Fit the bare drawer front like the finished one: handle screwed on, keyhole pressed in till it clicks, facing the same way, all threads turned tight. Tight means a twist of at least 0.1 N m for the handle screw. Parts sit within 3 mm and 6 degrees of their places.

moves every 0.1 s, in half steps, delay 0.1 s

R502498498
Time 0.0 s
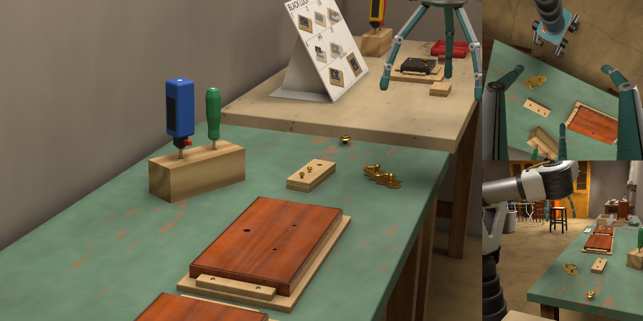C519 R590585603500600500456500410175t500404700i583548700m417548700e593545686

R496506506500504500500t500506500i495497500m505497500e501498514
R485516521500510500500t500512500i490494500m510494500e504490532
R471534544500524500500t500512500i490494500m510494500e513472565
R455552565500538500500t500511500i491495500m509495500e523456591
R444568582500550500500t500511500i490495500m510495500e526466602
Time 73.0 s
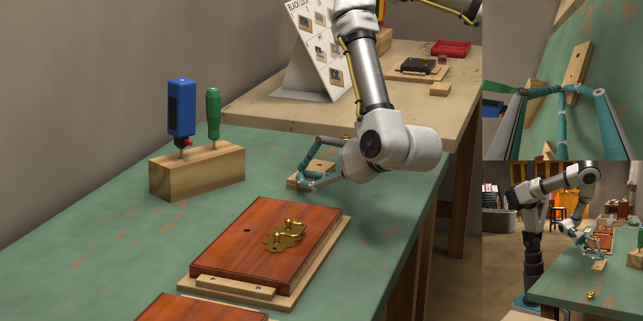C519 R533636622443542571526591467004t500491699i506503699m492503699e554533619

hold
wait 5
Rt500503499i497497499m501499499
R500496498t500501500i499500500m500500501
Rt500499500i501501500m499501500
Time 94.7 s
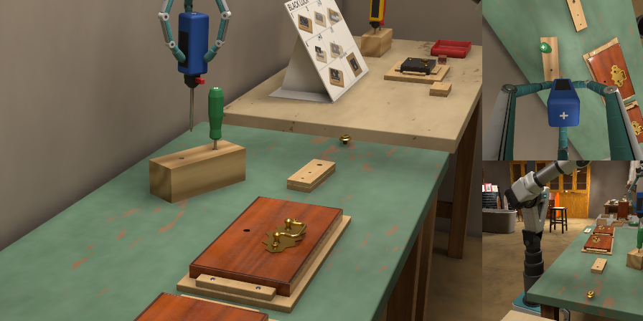C519 R482571600500600501517501401041t500472698i523514699m479513699e567512626

R574492356
R574502358500500498500
R574508356
R574516356
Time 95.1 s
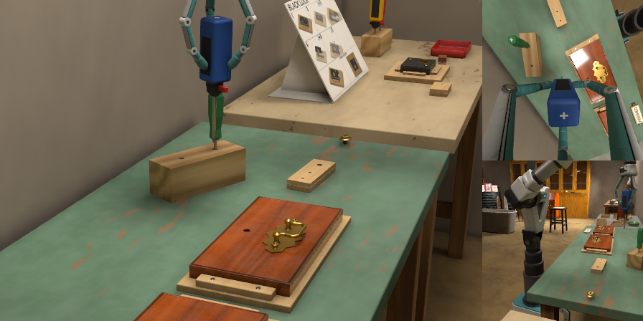C519 R492571581500600501517501401041t500472698i523514699m479513699e570507623

R572522356500500498500
R572530360
R572538362e488488451
R570548365500500498500e486492447
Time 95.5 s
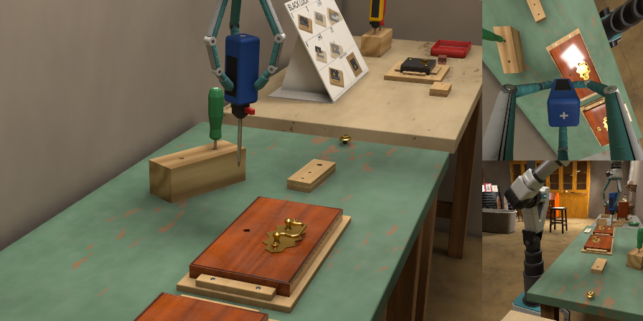C519 R504576557501600502517501401041t500472698i523514699m479513699e569503616

R567558371e482498445
R558570387e476508450
R548578410e473516460
R532572440498500498500e476520474
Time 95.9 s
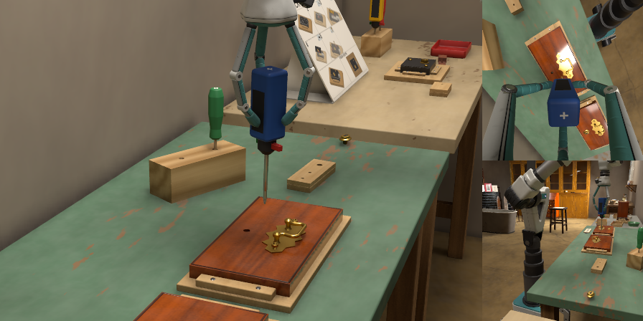C519 R513586539502600502517502401041t500472698i523514699m479513699e566502608

R520560466
R509538483i469478486m528484489
R504518494
hold
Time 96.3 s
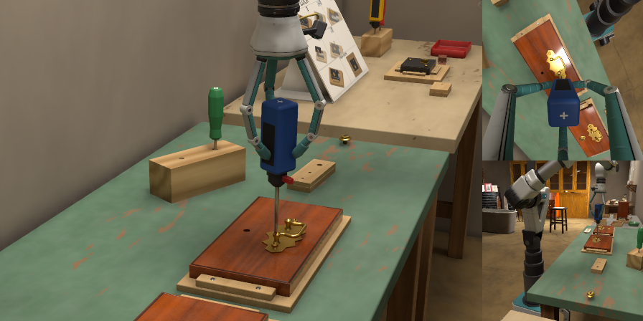C519 R515594535502600501517501401041t500471699i523514699m479513699e564505606

hold
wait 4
R500498498
hold
hold
